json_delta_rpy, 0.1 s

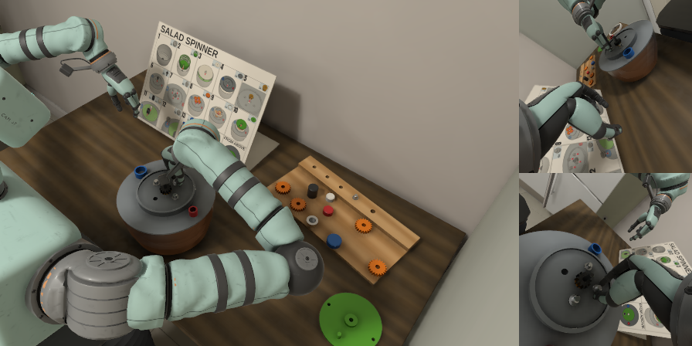R 395 -38 150, -1 0 -100, 27 96 0, 6, tips 12 26 104, 13 51 105, 6 38 53. L 465 206 172, 0 0 -100, -17 99 0, 24, tips 13 -14 104, 13 -64 105, 6 -36 62. Base. Camera -8 -572 878, 54 40 -74, 62 -78 3

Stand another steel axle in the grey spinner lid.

{"right": {"position": {"x": 8.4, "y": -8.2, "z": 5.4}, "rotation": {"roll": 0.0, "pitch": 0.0, "yaw": -2.0}, "grip": 0.12, "thumb": {"thumb_x": -0.1, "thumb_y": -1.2, "thumb_z": 0.0}, "index": {"index_x": 0.2, "index_y": 1.3, "index_z": 0.0}, "middle": {"middle_x": 0.0, "middle_y": -0.5, "middle_z": 2.1}}, "left": {"grip": 0.30}}
